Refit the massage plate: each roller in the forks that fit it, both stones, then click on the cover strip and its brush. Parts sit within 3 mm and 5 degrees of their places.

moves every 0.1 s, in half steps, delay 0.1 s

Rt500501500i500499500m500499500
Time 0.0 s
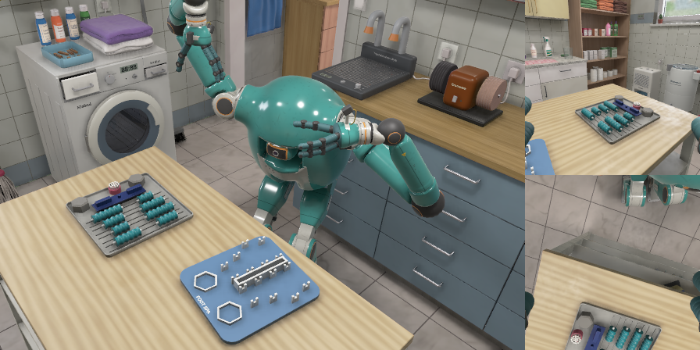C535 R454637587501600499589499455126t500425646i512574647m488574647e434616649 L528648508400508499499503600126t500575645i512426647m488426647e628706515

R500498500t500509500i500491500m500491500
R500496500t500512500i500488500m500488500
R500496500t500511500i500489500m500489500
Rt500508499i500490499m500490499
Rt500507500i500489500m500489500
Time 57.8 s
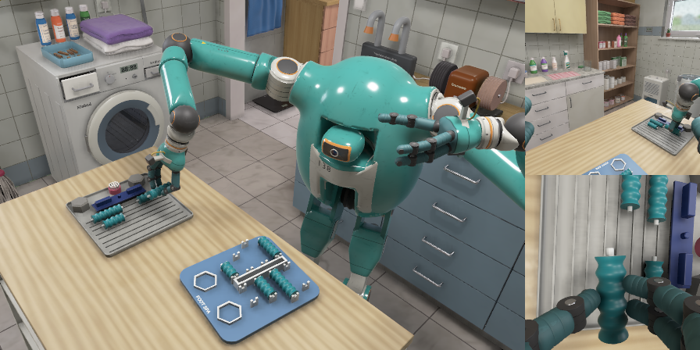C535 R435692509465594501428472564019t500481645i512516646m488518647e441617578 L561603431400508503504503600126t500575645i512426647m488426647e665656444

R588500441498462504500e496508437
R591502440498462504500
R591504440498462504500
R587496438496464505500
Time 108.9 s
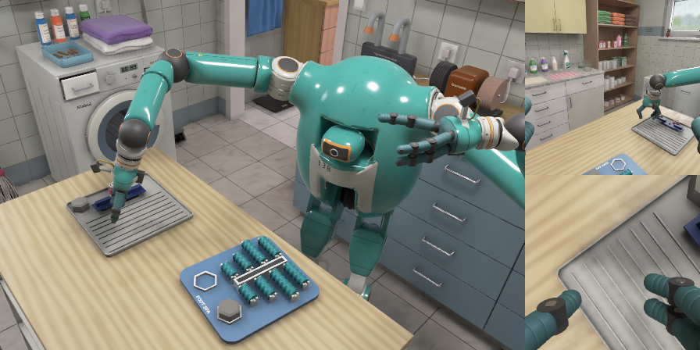C535 R406692486468595497489500599051t500466645i512534647m488534647e440621560 L561603431400508503504503600126t500575645i512426647m488426647e665656444

R415500571499516497500
R415500571499516497500
R416502569500516500500
R423514564500514500500
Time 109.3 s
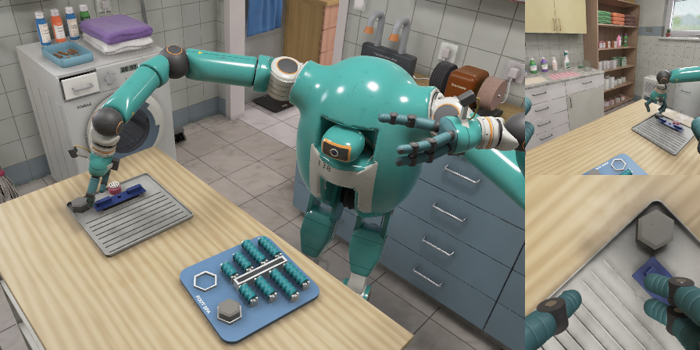C535 R385692504469595501503500600051t500466645i512534647m488534647e440622568 L561603431400508503504503600126t500575645i512426647m488426647e665656444

R437534553500510500500
R456546535500508500500
R477548518
R494534504
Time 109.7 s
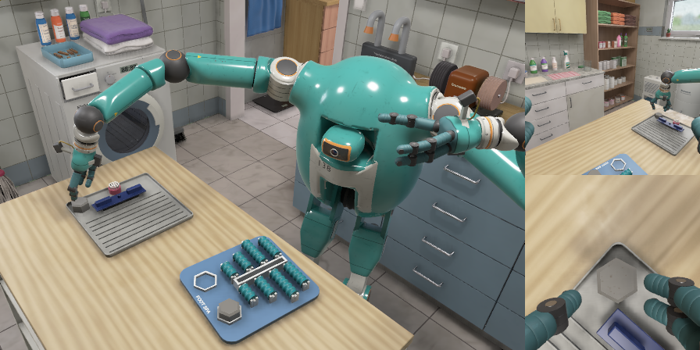C535 R373698515470595503510500600051t500466645i512534647m488534647e439626567 L561603431400508503504503600126t500575645i512426647m488426647e665656444

R500516500
hold
hold
hold
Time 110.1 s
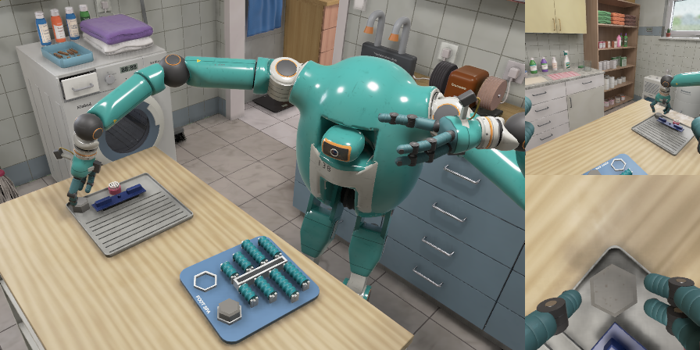C535 R372703515469595503510500599051t500466645i512534647m488534647e439628566 L561603431400508503504503600126t500575645i512426647m488426647e665656444

R497508501500498500500
R497516503
R497520501
R498518499
R500518500
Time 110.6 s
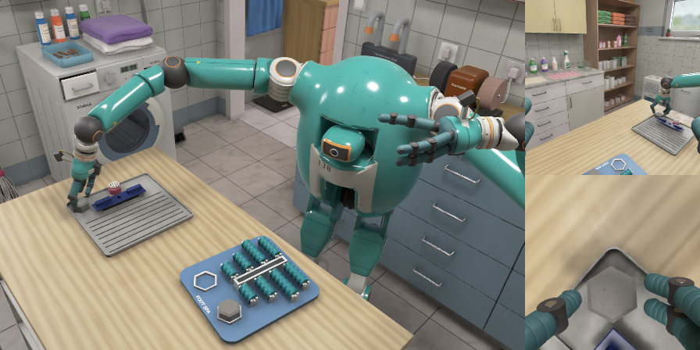C535 R372706516469595503509500600051t500466645i512534647m488534647e439629566 L561603431400508503504503600126t500575645i512426647m488426647e665656444

R500518500
hold
hold
R500500500
